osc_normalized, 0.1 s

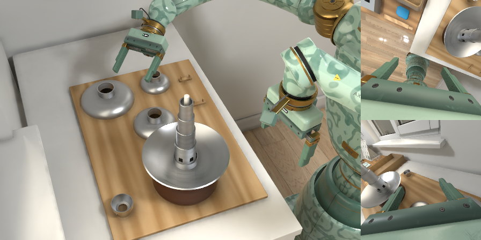R 613 -428 206, 76 51 -41, 54 -84 -5, 90. L 487 38 314, 0 0 -100, 0 -100 0, 110. Base. Camera 992 452 1045, -35 -58 -74, -86 51 0

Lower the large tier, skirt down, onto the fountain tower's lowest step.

[0.021, -0.128, -0.072, -0.037, 0.040, -0.092, -0.64, 0.000, 0.000, 0.000, 0.000, 0.000, 0.000, -1.00, 0.000, 0.000, 0.000]
